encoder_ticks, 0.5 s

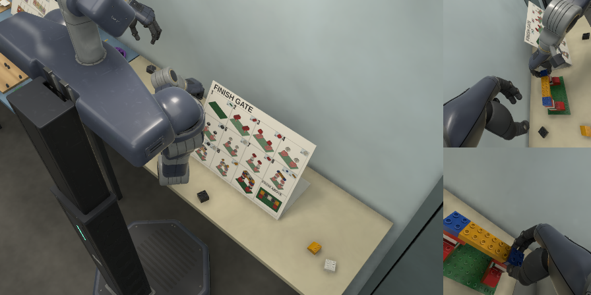R joints -66 22 15 82 -34 -78 49, 415 121 123, 1 0 -100, 100 2 1, 26, tips 16 26 124, 24 66 125, 6 66 125, -10 43 56, -22 42 51. L joints 76 54 -55 101 86 -101 -46, 406 319 311, 0 0 -100, -50 87 0, 42, tips 15 -18 125, 24 -75 125, 6 -75 125, -10 -41 66, -21 -39 59. Torso joints 684. Base. Camera -324 -727 1328, 44 41 -80, 68 -73 -1
1292,2304,2224,2981,1658,1157,2603,26,16,26,124,24,66,125,6,66,125,-10,43,56,-22,42,51,2917,2666,1423,3194,3021,894,1522,42,15,-18,125,24,-75,125,6,-75,125,-10,-41,66,-21,-39,59,684,0,0,2048

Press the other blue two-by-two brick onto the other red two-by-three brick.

1292,2306,2223,2973,1658,1162,2607,11,19,58,112,22,49,119,5,52,119,-10,43,56,-21,42,51,2917,2666,1423,3194,3021,894,1522,42,15,-18,125,24,-76,125,6,-76,125,-10,-40,65,-21,-39,59,684,0,0,2048
